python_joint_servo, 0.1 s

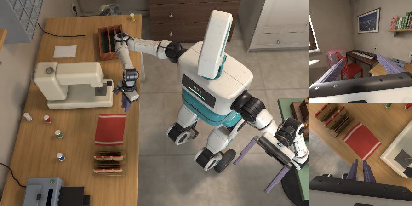R joints 69 69 -56 133 -101 100 69, 389 -288 74, 26 -5 -97, -16 -99 1, 20. L joints -11 59 87 144 -96 82 30, 345 423 397, 100 1 -7, 2 -99 13, 128. Torso joints 256. Base. Camera 782 441 1463, -33 -39 -86, -72 69 -5
right.servo_j([1.196, 1.201, -0.983, 2.328, -1.761, 1.750, 1.204])
right.gripper.move(0.020)
left.servo_j([-0.190, 1.021, 1.520, 2.509, -1.668, 1.435, 0.530])
left.gripper.move(0.128)
torso.move(0.256)
base.move(0.000, 0.000, 0.000)

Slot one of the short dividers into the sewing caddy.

right.servo_j([1.268, 0.962, -1.074, 2.174, -1.881, 1.821, 1.381])
left.servo_j([-0.190, 1.024, 1.521, 2.507, -1.666, 1.435, 0.529])
torso.move(0.255)
